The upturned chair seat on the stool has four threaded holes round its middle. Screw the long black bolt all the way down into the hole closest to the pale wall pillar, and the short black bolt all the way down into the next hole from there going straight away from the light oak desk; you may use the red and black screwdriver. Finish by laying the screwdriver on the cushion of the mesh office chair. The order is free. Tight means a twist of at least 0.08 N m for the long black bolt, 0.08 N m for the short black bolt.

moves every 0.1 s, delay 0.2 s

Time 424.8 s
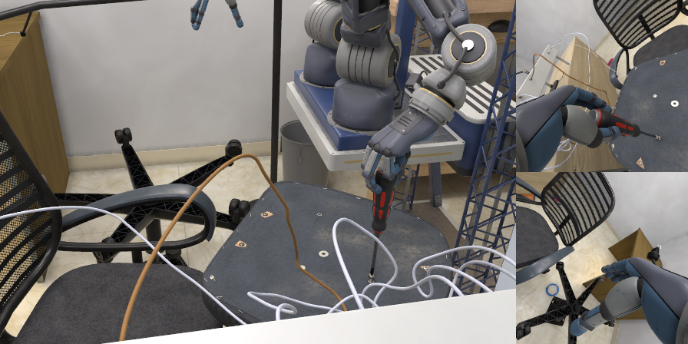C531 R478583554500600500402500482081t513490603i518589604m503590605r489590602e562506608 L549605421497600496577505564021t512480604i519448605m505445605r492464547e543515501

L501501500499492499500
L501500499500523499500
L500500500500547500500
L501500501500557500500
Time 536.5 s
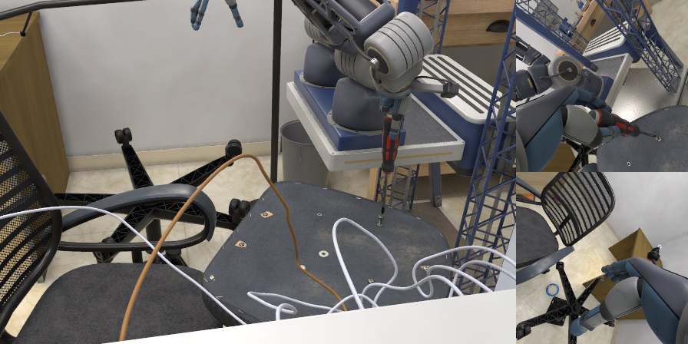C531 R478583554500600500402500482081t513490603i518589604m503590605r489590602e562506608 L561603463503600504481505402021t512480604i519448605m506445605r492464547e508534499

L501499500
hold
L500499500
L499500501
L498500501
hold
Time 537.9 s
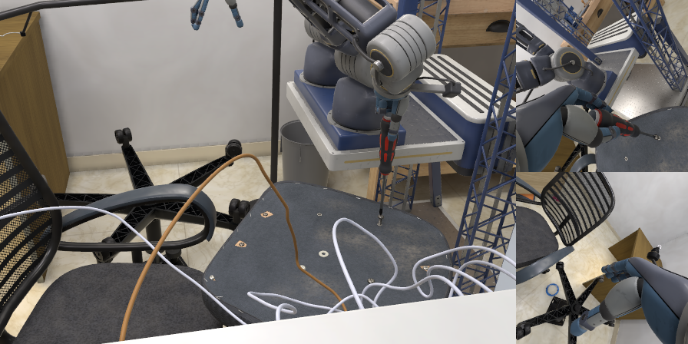C531 R478583554500600500402500482081t513490603i518589604m503590605r489590602e562506608 L560604463503600504484505401021t513480604i519448605m506445605r492464547e508535498

hold
L503499499500500501500
L505498499501496502500
L504498500500476502500
L502499501500454501500e510512472
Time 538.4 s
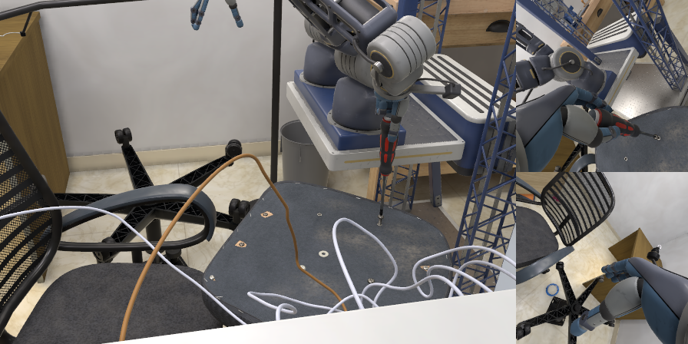C531 R477583554500600500402500482081t513490603i518589604m503590605r489590602e562506608 L561604463502600504484504401021t513480604i520448604m506445605r492464547e509535497

L501499501500444501500e519503475
L500499501499442501500e536478492
L499499501499442501500e546462508
L499498501500442500500e539465517
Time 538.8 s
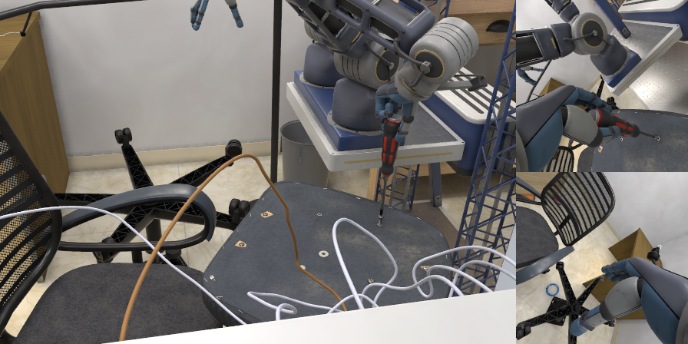C531 R477583554500600500402500482081t513490603i518589604m503590605r489590602e562506608 L561604463498600504549504413021t513480604i520448604m506445605r492464547e518533489

L499498501501442500500
L499499500500442500500
L499500500500443500500e484500516
L500499500500447501500
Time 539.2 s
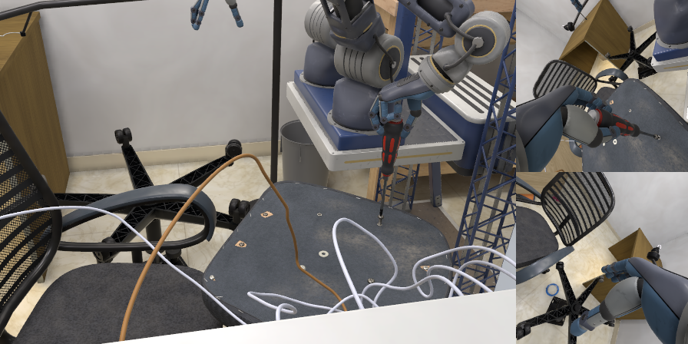C531 R478583554500600500402500482081t513490603i518589604m503590605r489590602e562506608 L560604463496600500598504482021t513480604i520448604m506445605r492464547e527524496

L501499500500466501500
L501500500500492500500e494503500
L501501500500523499500
L501501501500547500500e523495485
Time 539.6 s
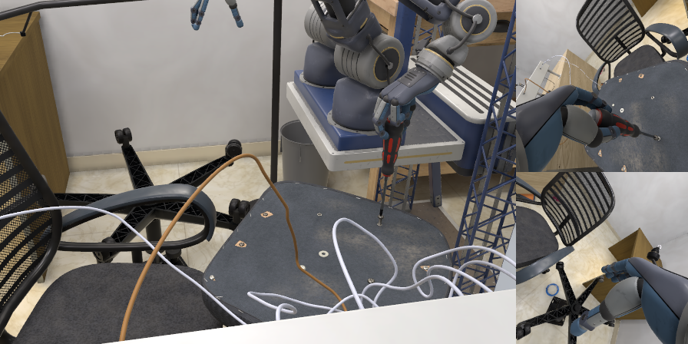C531 R478583554500600500402500482081t513490603i518589604m503590605r489590602e562506608 L560604462495600497590505543021t513480604i520448604m506445605r492464547e520525499

L502500502500557500500
R501499500 L503500501500559500500e513502486
L502500501500559500500
L502500500500559500500
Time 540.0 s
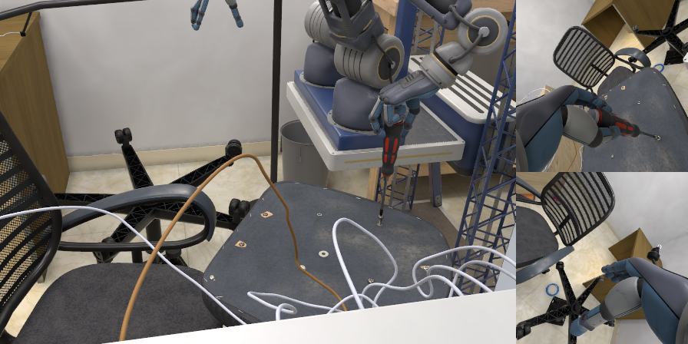C531 R478583554500600500402500482081t513490603i518589604m503590605r489590602e562506608 L561604463496600500597504478021t513480604i520448604m506445605r492464547e528524494

L502500500500559500500t502478493i499503500m498517492e492504500
L502500500501557500500e485505505
L502500500501554500500
L502500499500550500500e481501516
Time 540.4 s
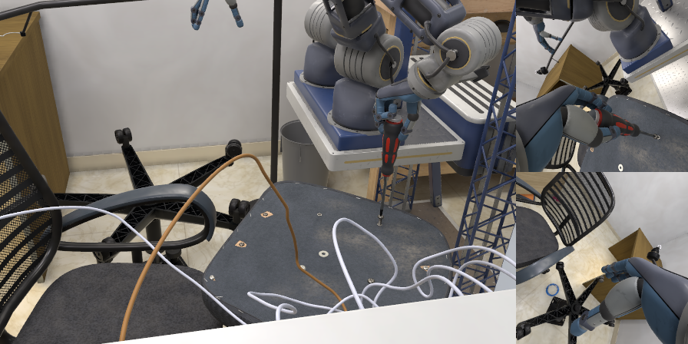C531 R478583554500600500402500482081t513490603i518589604m503590605r489590602e562506608 L561605463498600503545504411021t514480604i520447605m505445605r492464547e526525494

L501500499500536500500e474508512
L500500500500516500500
hold
L501500501500500500500t498478493m500516493
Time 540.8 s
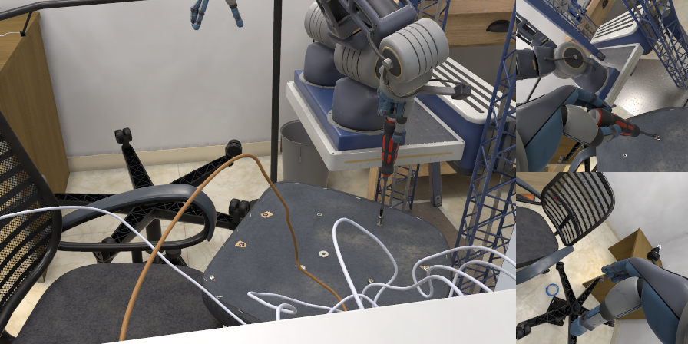C531 R478583554500600500402500482081t513490603i518589604m503590605r489590602e562506608 L562605462500600505484505401021t515479604i519447605m505445605r492464547e518526499

hold
hold
L501498500
L501498501500484500500e499506491
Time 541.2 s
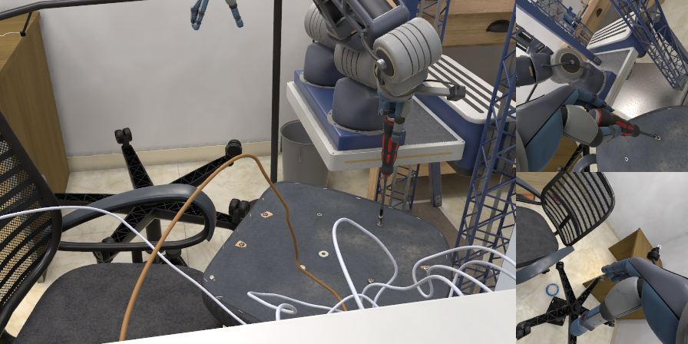C531 R478583554500600500402500482081t513490603i518589604m503590605r489590602e562506608 L562605463501600505483505402021t514479604i519447605m505445605r492464547e518526499

L501499502500461500500
L500499501499447500500
L500499501499443501500
L500499501500442501500e516497490
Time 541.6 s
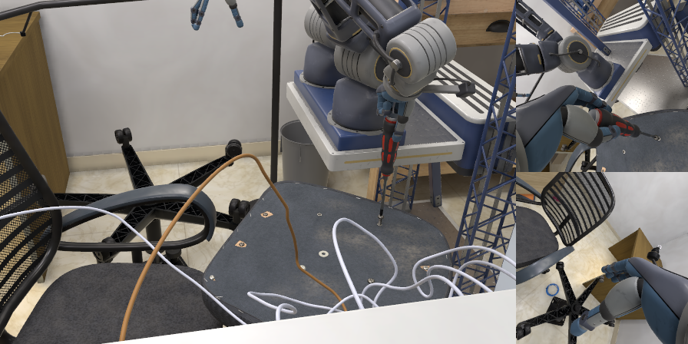C531 R478583554500600500402500482081t513490603i518589604m503590605r489590602e562506608 L561604463499600505521505402021t513479604i520447605m506445605r492464547e520529493

L499498500500442501500e524484504
L499499500500442500500
L500499501500442500500
L499499500500443500500
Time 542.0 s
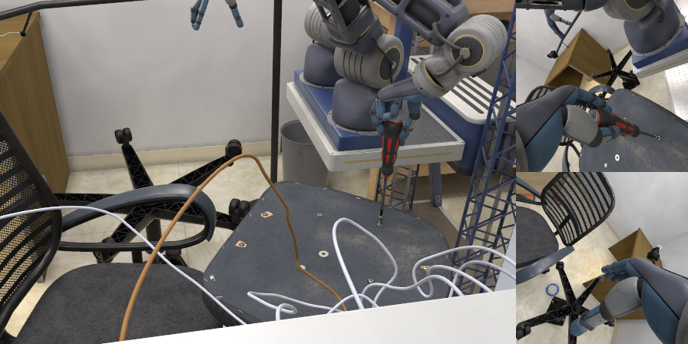C531 R478583554500600500402500482081t513490603i518589604m503590605r489590602e562506608 L561604463495600501588505453021t513479604i520447605m506445605r492464547e527526493

L499499499500443500500e477504515
L500500500500457501500
L501500500499481500500
L501501500500511500500e506499496
